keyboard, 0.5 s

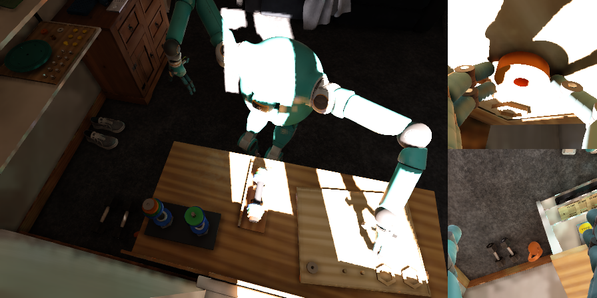R -262 991 922, -1 100 1, 82 1 -57, 126, tips 0 -75 146, 12 74 147, -12 74 147. L 618 1153 137, 30 88 -37, 68 8 73, 57, tips 0 37 146, 12 -37 147, -12 -36 146. Base. Camera 1181, -4 88 48, 100 4 0

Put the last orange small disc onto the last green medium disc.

L> x27 thumb 0 -21 -8 index 0 15 -5 middle 0 14 -4
